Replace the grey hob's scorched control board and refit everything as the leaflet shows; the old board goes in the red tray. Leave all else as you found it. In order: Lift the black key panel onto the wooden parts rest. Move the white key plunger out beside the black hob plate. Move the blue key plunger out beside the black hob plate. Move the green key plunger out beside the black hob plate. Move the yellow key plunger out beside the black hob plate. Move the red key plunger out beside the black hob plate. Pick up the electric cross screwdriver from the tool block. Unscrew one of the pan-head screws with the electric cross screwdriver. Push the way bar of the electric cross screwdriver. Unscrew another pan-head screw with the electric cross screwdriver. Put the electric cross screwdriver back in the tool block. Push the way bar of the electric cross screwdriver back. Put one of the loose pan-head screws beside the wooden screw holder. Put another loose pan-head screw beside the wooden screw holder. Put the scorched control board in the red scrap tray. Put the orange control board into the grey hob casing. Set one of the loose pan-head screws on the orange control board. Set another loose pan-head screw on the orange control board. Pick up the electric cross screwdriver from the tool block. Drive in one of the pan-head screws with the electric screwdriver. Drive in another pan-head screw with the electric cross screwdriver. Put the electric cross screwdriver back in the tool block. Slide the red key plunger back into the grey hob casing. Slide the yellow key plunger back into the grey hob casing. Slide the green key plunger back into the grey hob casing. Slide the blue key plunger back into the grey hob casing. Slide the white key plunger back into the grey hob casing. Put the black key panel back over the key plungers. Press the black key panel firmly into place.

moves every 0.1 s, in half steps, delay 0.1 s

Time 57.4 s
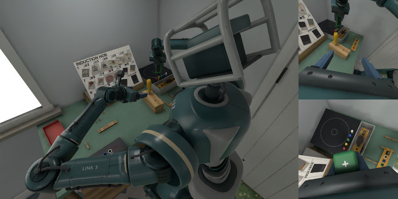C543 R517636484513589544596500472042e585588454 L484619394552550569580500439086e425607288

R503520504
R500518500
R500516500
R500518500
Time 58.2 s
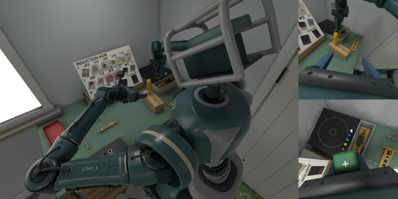C543 R517640485514589544596500471042e585590454 L484619394552550569580501439086e425607288

hold
R500520502
hold
hold
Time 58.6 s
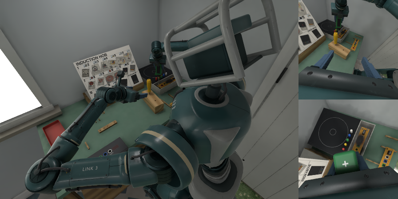C543 R517639485514589544596500471042e585590454 L484619394552550569580501439086e425607288

hold
hold
hold
hold
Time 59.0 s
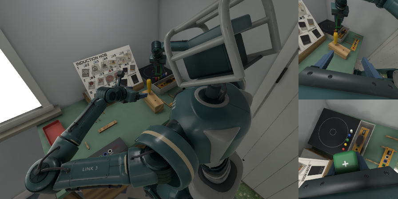C543 R517639485514589544596500471042e585590454 L484619394552550569580501439086e425607288

hold
hold
hold
hold
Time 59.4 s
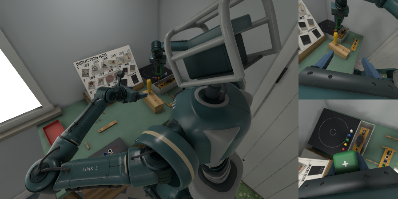C543 R517639485514589544596500471042e585590454 L484619394552550569580501439086e425607288

hold
hold
hold
hold
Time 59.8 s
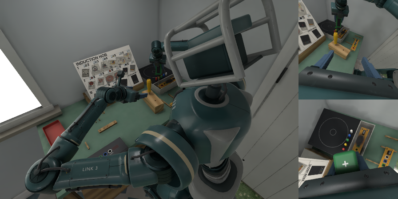C543 R517639485514589544596500471042e585590454 L484619393552550569580501439086e425607288

hold
hold
hold
hold
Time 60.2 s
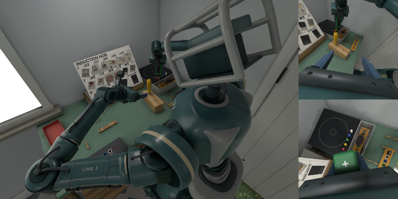C543 R517639485514589544596500471042e585590454 L484619394552550569580501439086e425607288

hold
hold
R500504502
R505486505498502500500
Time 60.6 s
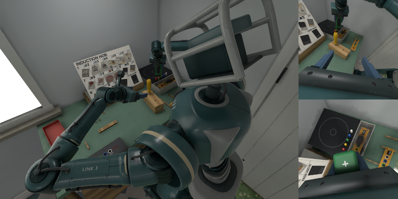C543 R517639485514589544596500471042e585590454 L484619394552550569580501439086e425607288

R532470518498508500500
R561462531500518502500e542488494
R582478543500524502500
R591492550500526500500
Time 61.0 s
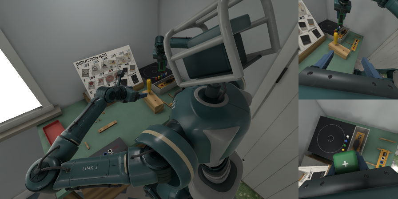C543 R526634490517589542593500462042e590589453 L484619394552550569580500439086e425607288

R595498551500528498500
R595498549502528498500
R595500549500528500500
R586500546500526500500e535504489
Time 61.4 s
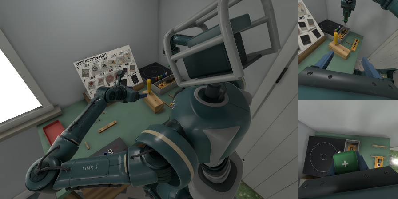C543 R547633501526589537583500443042e601591451 L484619394552550569580500439086e425607288

R564506535500520500500
R539512521502512500500
R518510509
hold
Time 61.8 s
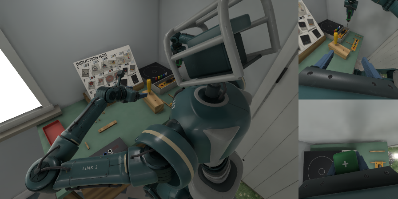C543 R559636508530589534575500433042e607593450 L484619394552550569580500439086e425607288

R500498498500500500500
hold
hold
R500506498
R497514496
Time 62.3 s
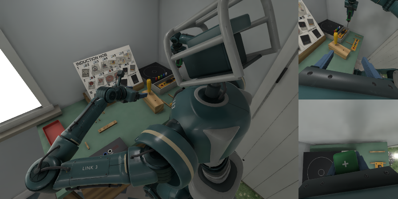C543 R560636508530589534574500433042e607593450 L484619394552550569580500439086e425607288

R497520496
R500520498
R502518500
R500518500
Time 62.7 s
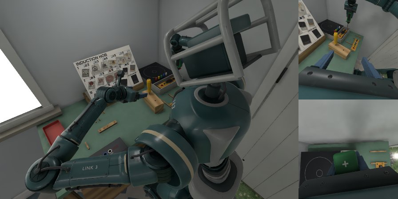C543 R560640507531589534574500433042e607594450 L484619394552550569580500439086e425607288

R500520500
hold
hold
hold
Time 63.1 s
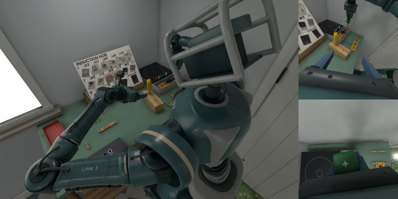C543 R559640507531589535574500433042e607594450 L484619394552550569580501439086e425607288

hold
hold
hold
hold
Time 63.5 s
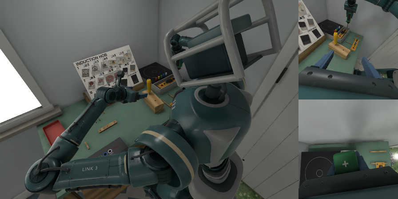C543 R559639507531588535574500433042e607594450 L484619393552550569580501439086e425607288

hold
hold
hold
hold
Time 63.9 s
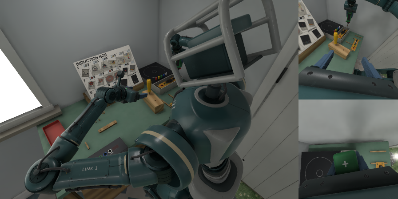C543 R559639507531588535574500433042e607594450 L484619393552550569580501439086e425607288

hold
hold
hold
hold
